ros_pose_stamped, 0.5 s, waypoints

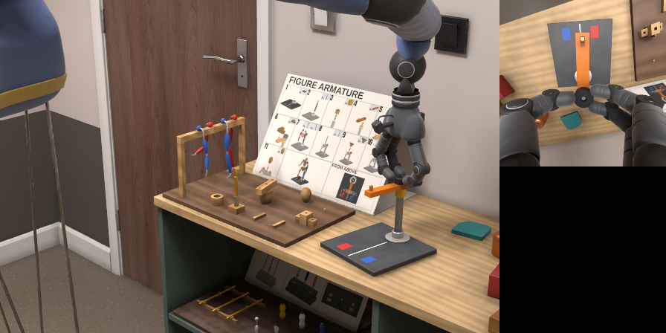R 765 -553 156, 0 0 -100, 44 90 0, 21, tips 0 -23 158, 15 21 160, -15 20 160. Base. Camera -769 -1289 825, 75 56 -35, 60 -80 -1
pose: {position: {x: 0.7645, y: -0.5527, z: 0.1557}, orientation: {x: 0.227, y: 0.974, z: -0.001, w: 0.002}}
gripper: {position: 0.0210}
thumb: {thumb_x: 0.0000, thumb_y: -0.0230, thumb_z: 0.1582}
index: {index_x: 0.0152, index_y: 0.0208, index_z: 0.1603}
middle: {middle_x: -0.0152, middle_y: 0.0203, middle_z: 0.1604}
base: {forward: 0.0000, left: 0.0000, turn_left: 0.000}

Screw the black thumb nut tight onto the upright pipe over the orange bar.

pose: {position: {x: 0.7647, y: -0.5536, z: 0.1569}, orientation: {x: 0.231, y: 0.973, z: -0.001, w: 0.001}}
gripper: {position: 0.0278}
thumb: {thumb_x: 0.0000, thumb_y: -0.0277, thumb_z: 0.1585}
index: {index_x: 0.0152, index_y: 0.0253, index_z: 0.1607}
middle: {middle_x: -0.0152, middle_y: 0.0239, middle_z: 0.1607}
